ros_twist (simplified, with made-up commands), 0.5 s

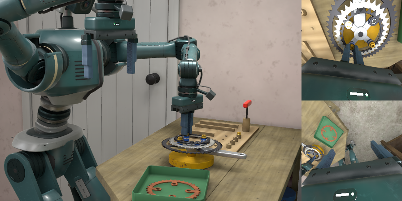R 435 -400 1206, 0 1 -100, -39 -92 0, 110. L 448 80 948, 0 1 -100, -35 -94 0, 12. Base. Camera 945 -1261 1339, -42 89 -20, 90 43 1

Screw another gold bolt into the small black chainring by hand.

right_twist: {linear: {x: 0.000, y: 0.000, z: 0.000}, angular: {x: 0.00, y: 0.00, z: 0.00}}
right_gripper: {position: 0.110}
left_twist: {linear: {x: -0.002, y: -0.001, z: 0.000}, angular: {x: -0.01, y: 0.01, z: -1.95}}
left_gripper: {position: 0.000}
cmd_vel: {linear: {x: 0.000, y: 0.000}, angular: {z: 0.000}}
